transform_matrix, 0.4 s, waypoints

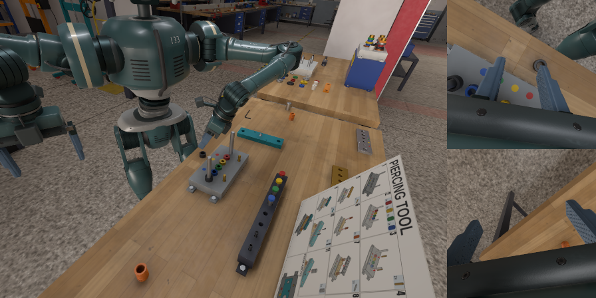R 340 -344 206, -1 -1 -100, -1 100 -1, 110. L 311 67 110, -32 -34 -89, -74 68 0, 43. Base. Camera 853 -228 549, -65 46 -61, 54 84 6
right matrix: -1.000 -0.007 -0.006 0.340 -0.007 1.000 -0.006 -0.344 0.006 -0.006 -1.000 0.206; gripper: 0.110
left matrix: -0.600 -0.735 -0.316 0.311 -0.651 0.678 -0.342 0.067 0.465 0.001 -0.885 0.110; gripper: 0.043
base: 0.000 0.000 0.000

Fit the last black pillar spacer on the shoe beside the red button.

left matrix: -0.855 -0.256 -0.451 0.278 -0.227 0.967 -0.118 0.083 0.467 0.001 -0.884 0.069
